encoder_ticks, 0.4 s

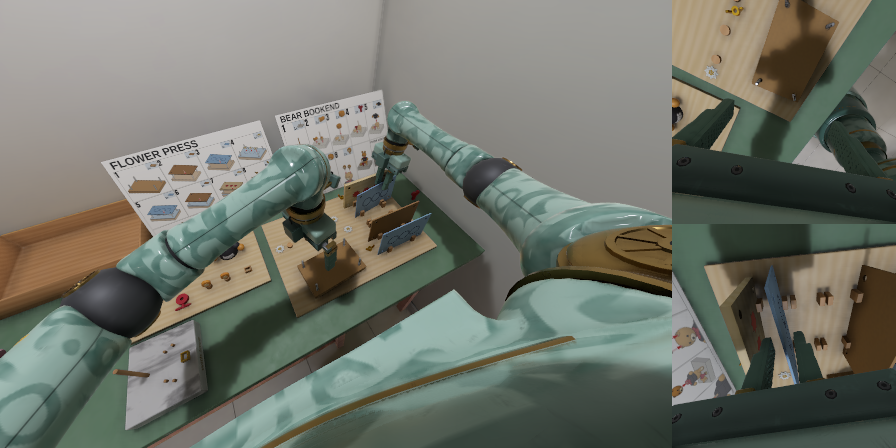R joints 56 41 -40 53 100 -111 -62, 537 -429 936, -2 15 -99, -99 -13 0, 23. L joints 66 -9 -73 85 110 -136 61, 369 -110 1017, 1 0 -100, -96 -27 -1, 110. Torso joints 412. Base. Camera 109 -35 1442, 54 -28 -79, -46 -89 0
2689,2519,1588,2652,3186,783,1344,23,2800,1949,1217,3017,3299,503,2745,110,412,0,0,2048

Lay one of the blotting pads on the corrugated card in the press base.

2692,2526,1588,2668,3198,767,1360,0,2801,1950,1217,3018,3300,503,2747,110,412,0,0,2048
